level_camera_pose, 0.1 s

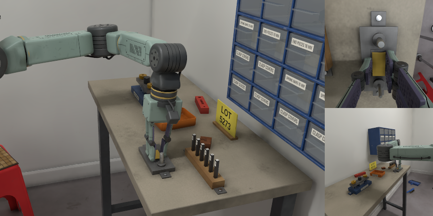R 1 476 814, -8 100 -2, -94 -8 -33, 21. Base. Camera 508, 1 40 92, 100 -3 0
R500619454492600498406492467021 B500500500

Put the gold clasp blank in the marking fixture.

R501619454493600498406492467000
